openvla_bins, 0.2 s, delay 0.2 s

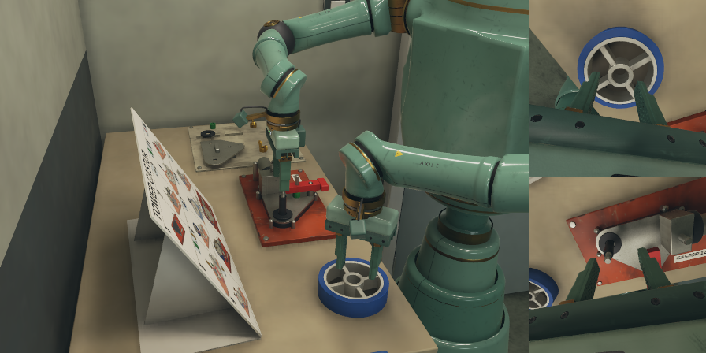R 35 3 1087, 0 88 48, -17 -48 86, 55. L 163 158 906, 1 88 47, -88 -22 42, 49. Base. Camera 625, 0 -88 -47

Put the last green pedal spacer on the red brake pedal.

115 108 154 127 109 119 127 128 128 128 128 128 128 113 128 128 128
